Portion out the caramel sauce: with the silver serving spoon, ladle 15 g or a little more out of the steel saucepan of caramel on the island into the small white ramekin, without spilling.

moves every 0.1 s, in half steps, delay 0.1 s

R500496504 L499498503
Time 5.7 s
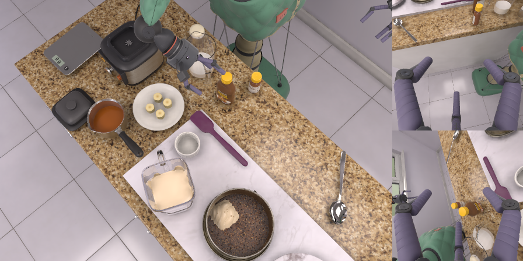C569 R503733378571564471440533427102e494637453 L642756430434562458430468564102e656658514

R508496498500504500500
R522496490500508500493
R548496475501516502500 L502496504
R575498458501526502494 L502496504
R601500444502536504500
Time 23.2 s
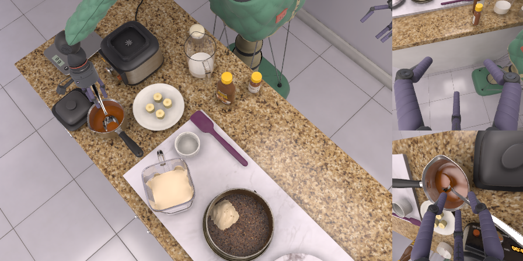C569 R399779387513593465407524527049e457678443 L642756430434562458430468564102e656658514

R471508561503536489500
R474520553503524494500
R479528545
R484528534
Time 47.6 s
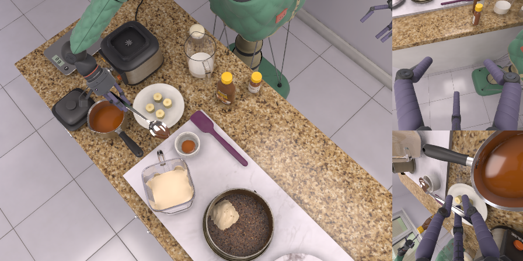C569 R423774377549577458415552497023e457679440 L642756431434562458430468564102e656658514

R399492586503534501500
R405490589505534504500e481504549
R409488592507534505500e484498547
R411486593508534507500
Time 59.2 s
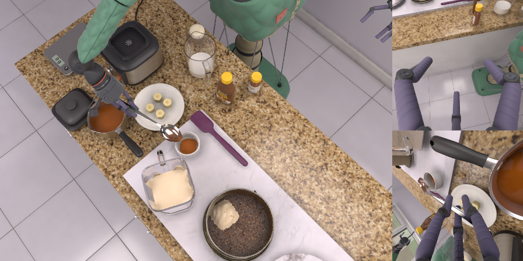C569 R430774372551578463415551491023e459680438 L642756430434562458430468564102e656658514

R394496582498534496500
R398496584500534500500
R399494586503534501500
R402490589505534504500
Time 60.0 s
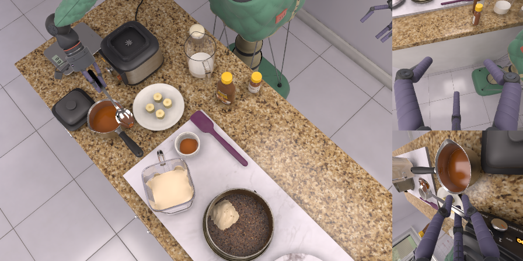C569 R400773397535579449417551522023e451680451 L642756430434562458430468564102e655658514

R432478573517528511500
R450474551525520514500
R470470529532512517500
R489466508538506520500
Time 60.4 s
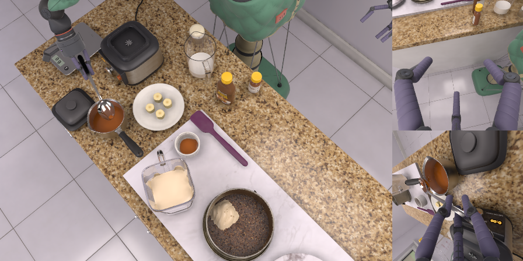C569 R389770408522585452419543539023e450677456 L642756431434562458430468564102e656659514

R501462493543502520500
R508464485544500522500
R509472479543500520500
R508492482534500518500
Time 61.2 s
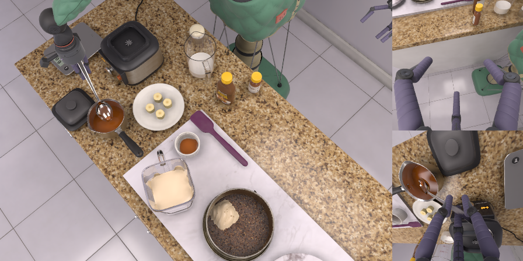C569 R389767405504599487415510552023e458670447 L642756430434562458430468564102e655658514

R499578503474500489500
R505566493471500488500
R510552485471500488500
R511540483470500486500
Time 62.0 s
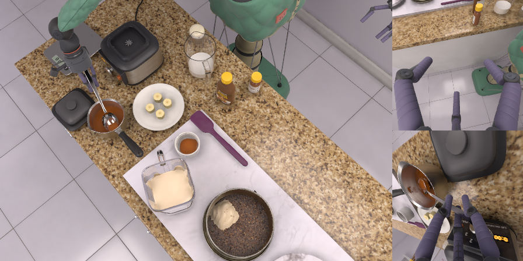C569 R390785402517591461418534545023e450683450 L642756430434562458430468564102e655658514

R495524512455500479500
R495516512458500481500
R496504514466500487500
R495484516476500490500
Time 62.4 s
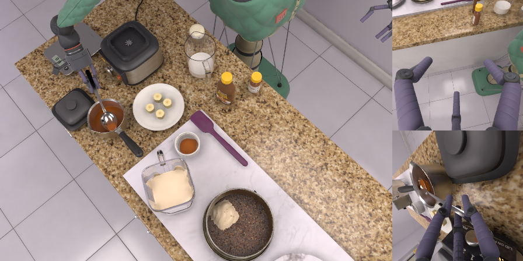C569 R390790403526577441423553535023e444693456 L642756431434562458430468564102e655659514

R495468516
R496468514
hold
hold
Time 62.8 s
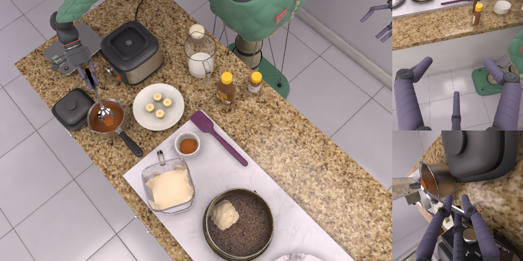C569 R389787406529569434425559530023e442695459 L642756430434562458430468564102e656659514

hold
hold
hold
hold
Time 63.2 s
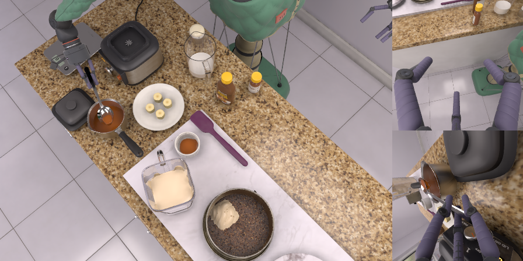C569 R389786406529569434425560530023e442695459 L642756430434562458430468564102e655659514

hold
R501496502
hold
hold
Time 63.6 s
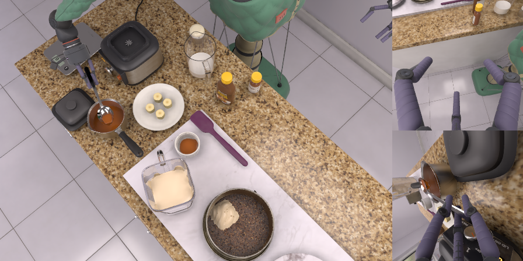C569 R389786406529569434425560530023e442695459 L642756430434562458430468564102e656659514

R501494502
hold
hold
hold
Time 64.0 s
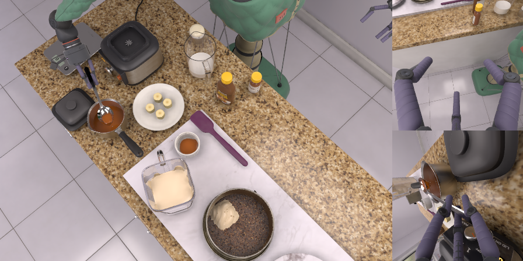C569 R389786405529569434425560530023e442694459 L642756430434562458430468564102e656659514

hold
hold
R501496502
R507492496498498501500
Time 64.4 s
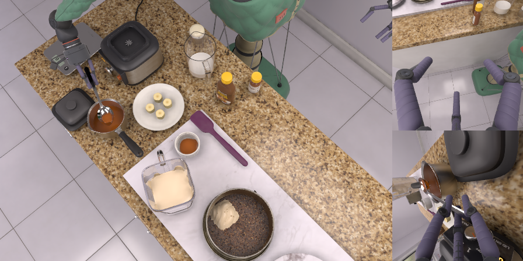C569 R389786405529569434425560530023e442694459 L642756430434562458430468564102e656659514

R516484487498494501500
R535472472498488501500
R550462458498482501500
R564456445498476501500
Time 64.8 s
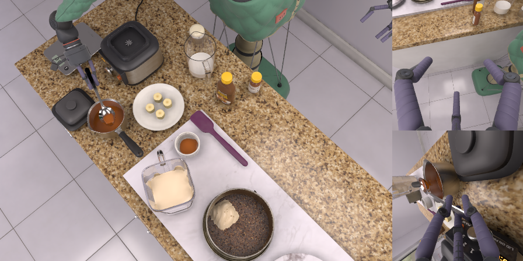C569 R391785403530569434424559527023e443693458 L642756430434562458430468564102e656659514

R573454436499472498500
R577454432499472498500
R580458430499470498500
R585462430499470498500
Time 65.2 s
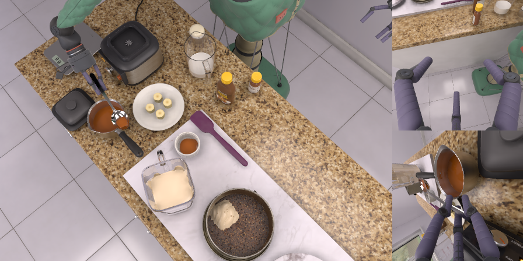C569 R402778394539569439421559517023e447687452 L642756430434562458430468563102e656659514

R589470432500470500500
R591480433498470501500
R594488434498470501500
R598494434499468498500
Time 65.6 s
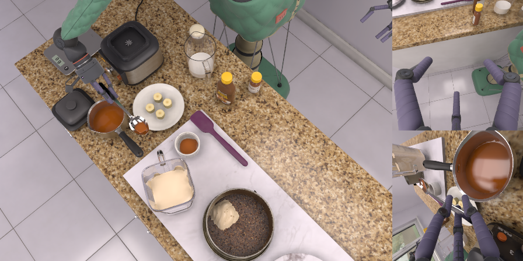C569 R417774381549569447419559502023e454683444 L642756430434562458430468564102e655658514

R599494436499468498500
R602494436499468498500
R599492440500470500500
R587486451503474505500
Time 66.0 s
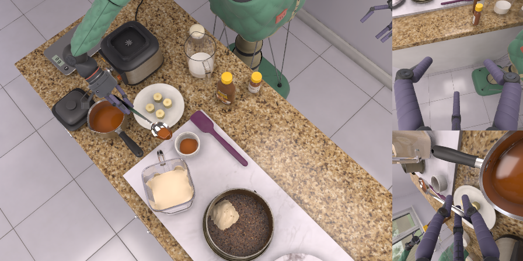C569 R430774372556569455420559490023e457683438 L642756430434562458430468563102e655658514

R569480463507480512500
R543470479512486523500
R522460490517492532500
R508452498521496539500
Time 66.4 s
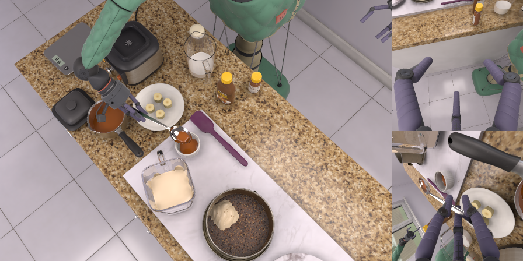C569 R443771364556576466417553482023e465676433 L642756430434562458430468563102e655658514

R503448501523498542500
R504446500524500544500
R510444497524500544500
R517444493524500544500
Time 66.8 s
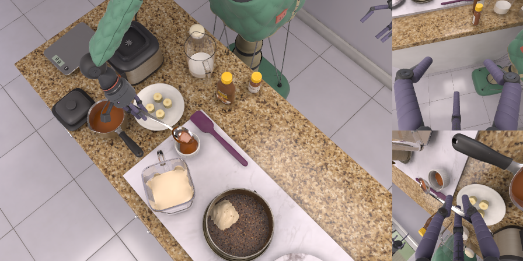C569 R443765364540588476408538486023e471668434 L642756430434562458430468563102e655658514

R523444492524500544500
R530446488524500544500
R533450485524500544500
R534454484523500542500
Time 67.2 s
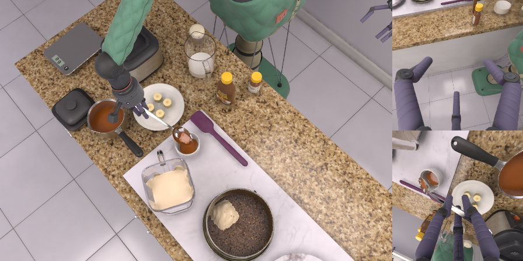C569 R447757362517598488402516490023e481659434 L642756430434562458430468563102e655658514

R534460482519500540500
R528468485514500531500
R519476490510500522500
R512484496
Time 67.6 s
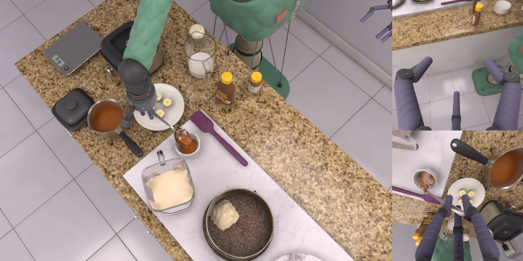C569 R452752359495600500401495491023e488655433 L642756430434562458430468563102e655658514

hold
hold
hold
hold
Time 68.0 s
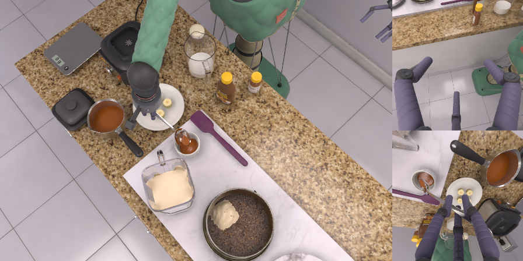C569 R453750358490599502401490491023e489655432 L642756430434562458430468564102e655658514

hold
hold
hold
hold
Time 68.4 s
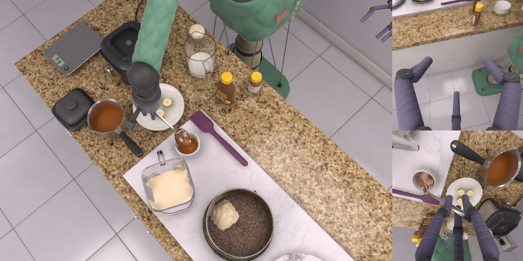C569 R453750358490599502401490491023e489655432 L642756430434562458430468563102e655658514

hold
hold
hold
hold
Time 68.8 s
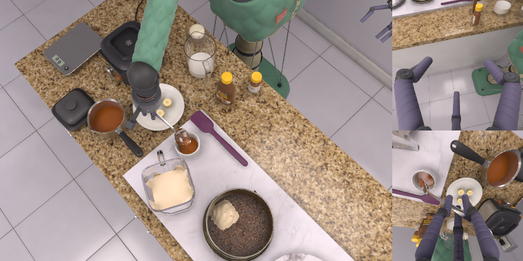C569 R453750358490599502401490491023e489655432 L642756430434562458430468563102e655658514

hold
hold
hold
hold
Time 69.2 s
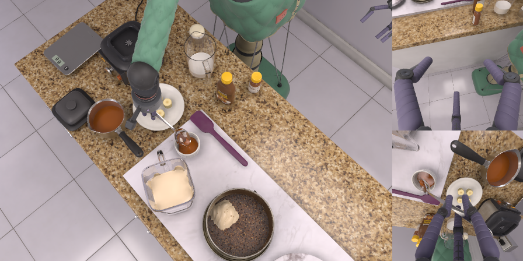C569 R453750358490599502401490491023e489655432 L642756430434562458430468564102e655658514

hold
hold
hold
hold
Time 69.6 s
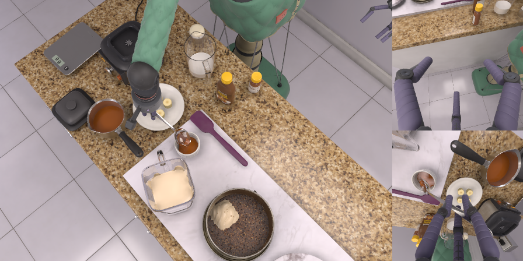C569 R453750358490599502401490491023e489655432 L642756430434562458430468564102e655658514

hold
hold
hold
hold
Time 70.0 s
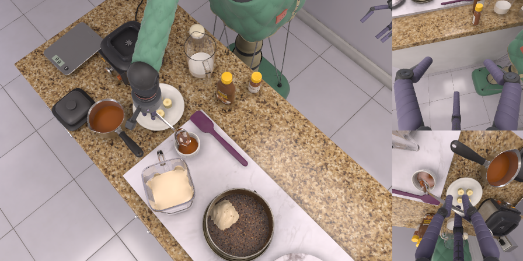C569 R453750358490599502401490491023e489655432 L642756430434562458430468564102e655658514

hold
hold
hold
hold
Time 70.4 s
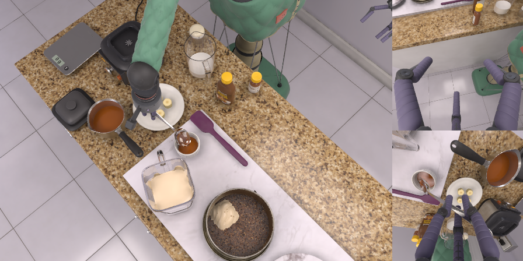C569 R453750358490599502401490491023e489655432 L642756430434562458430468564102e655658514

hold
hold
hold
hold
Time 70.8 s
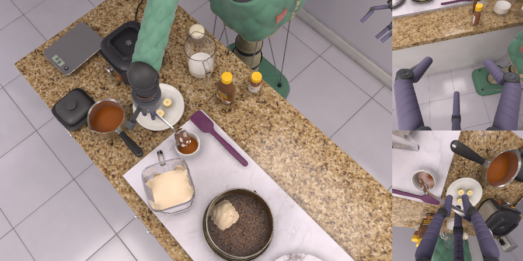C569 R453750358490599502401490491023e489655432 L642756430434562458430468564102e655658514

hold
hold
hold
hold
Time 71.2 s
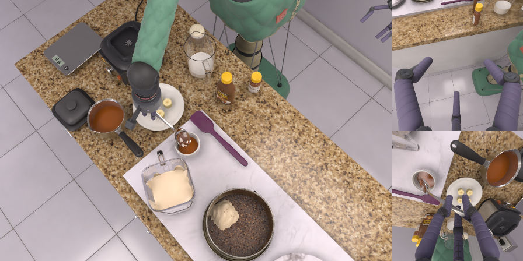C569 R453750358490599502401490491023e489655432 L642756430434562458430468564102e655658514

hold
hold
hold
hold
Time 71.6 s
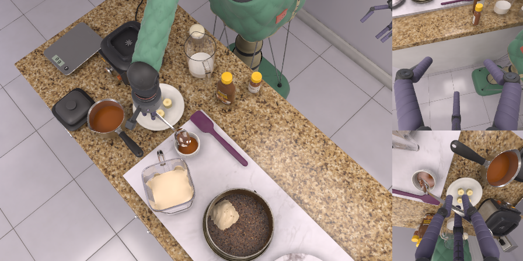C569 R453750358490599502401490491023e489655432 L642756430434562458430468564102e655658514

hold
hold
hold
hold
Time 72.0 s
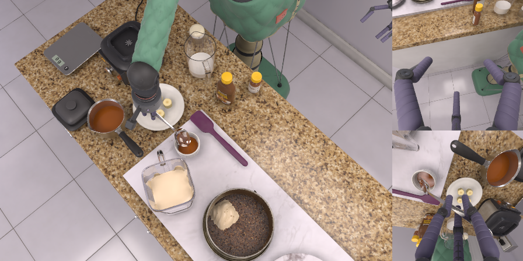C569 R453750358490599502401490491023e489655432 L642756430434562458430468564102e655658514

hold
hold
hold
hold
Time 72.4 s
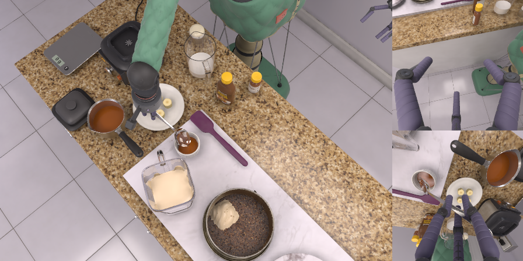C569 R453750358490599502401490491023e489655432 L642756430434562458430468564102e655658514

hold
hold
hold
hold
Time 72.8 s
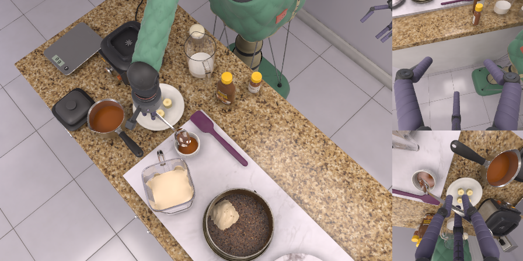C569 R453750358490599502401490491023e489655432 L642756430434562458430468564102e655658514

hold
hold
hold
hold
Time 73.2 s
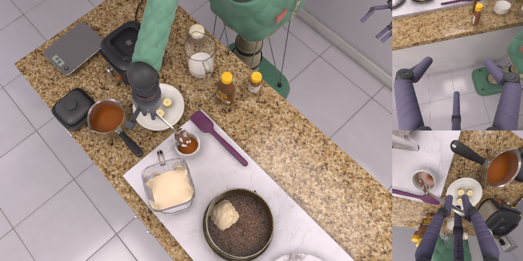C569 R453750358490599502401490491023e489655432 L642756430434562458430468564102e655658514

hold
hold
hold
hold
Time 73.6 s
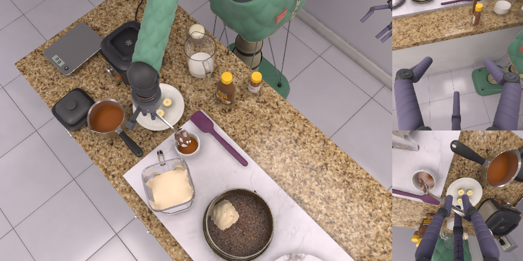C569 R453750358490599502401490491023e489655432 L642756430434562458430468564102e655658514

hold
hold
hold
hold
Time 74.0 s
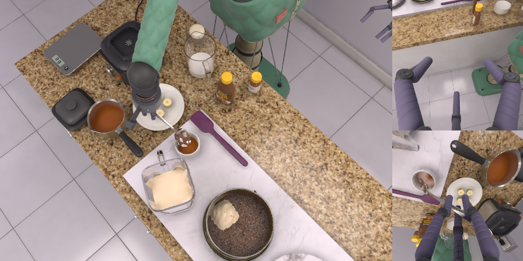C569 R453750358490599502401490491023e489655432 L642756430434562458430468564102e655658514

hold
hold
hold
hold
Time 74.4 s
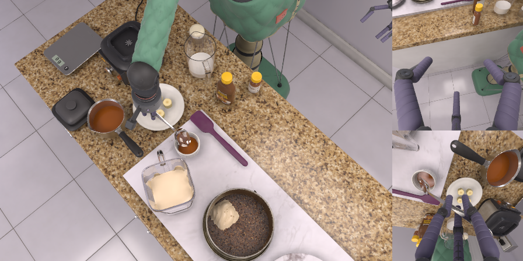C569 R453750358490599502401490491023e489655432 L642756430434562458430468564102e655658514

hold
hold
hold
hold
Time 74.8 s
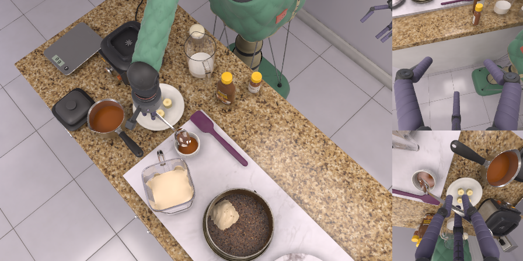C569 R453750358490599502401490491023e489655432 L642756430434562458430468564102e655658514

hold
hold
hold
hold
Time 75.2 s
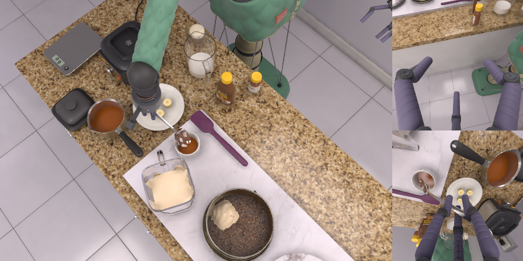C569 R453750358490599502401490491023e489655432 L642756430434562458430468564102e655658514

hold
hold
hold
hold
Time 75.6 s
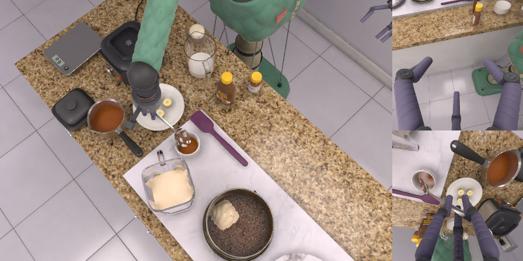C569 R453750358490599502401490491023e489655432 L642756430434562458430468564102e655658514

hold
hold
hold
hold
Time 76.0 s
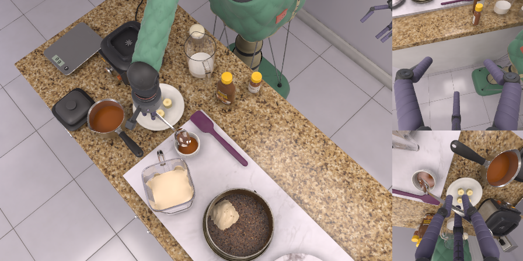C569 R453750358490599502401490491023e489655432 L642756430434562458430468564102e655658514

hold
hold
hold
hold
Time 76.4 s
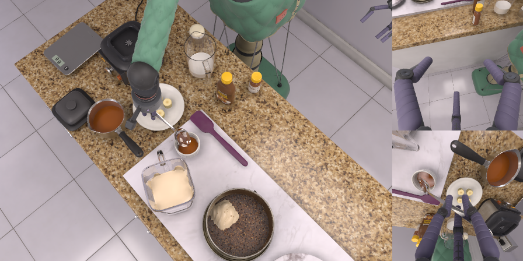C569 R453750358490599502401490491023e489655432 L642756430434562458430468564102e655658514

hold
hold
hold
hold
